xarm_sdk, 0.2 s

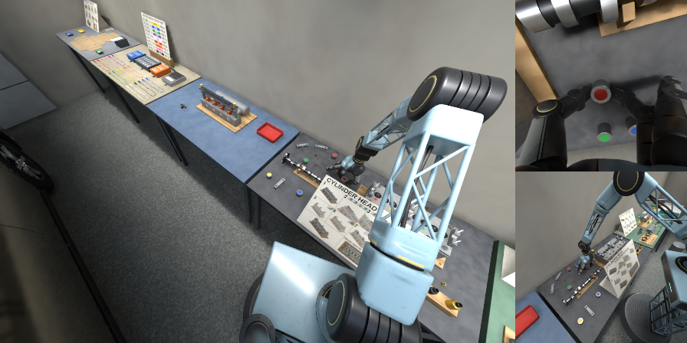R 735 -44 29, 0 0 -100, 61 79 0, 29, tips 0 -28 176, 30 107 171, 0 24 177, -30 106 171. Base. Camera 8 229 938, 54 20 -82, 35 -94 0
arm.set_servo_cartesian([734.7, -43.9, 29.0, -179.9, 0.0, 142.6])
arm.set_gripper_position(160)
arm.move_thumb(0.0, -27.7, 175.6)
arm.move_index(30.3, 107.1, 170.9)
arm.move_middle(0.0, 24.4, 177.4)
arm.move_ring(-30.3, 105.9, 171.3)
base.move(0.0, 0.0, 0.0)

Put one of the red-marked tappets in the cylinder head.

arm.set_servo_cartesian([731.6, -49.0, 52.8, -179.9, 0.0, 141.1])
arm.set_gripper_position(78)
arm.move_thumb(0.0, -18.9, 172.9)
arm.move_index(30.3, 107.4, 170.0)
arm.move_middle(0.0, 12.0, 173.5)
arm.move_ring(-30.3, 103.1, 172.7)
base.move(0.2, 0.0, 0.0)
